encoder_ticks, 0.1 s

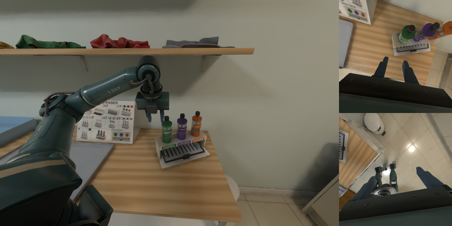R joints 155 38 -125 82 -44 108 -145, 404 -255 497, 0 0 -100, 0 -100 0, 110. L joints 99 67 -70 120 -94 111 82, 410 326 324, 29 19 -94, 54 -84 0, 40. Torso joints 416. Base. Head 34 27. Camera 105 52 554, 74 50 -45, 56 -83 0
3814,2479,622,2978,1544,3279,403,110,3175,2813,1253,3418,983,3310,2980,40,416,0,0,2048,2437,2352

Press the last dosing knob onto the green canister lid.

done
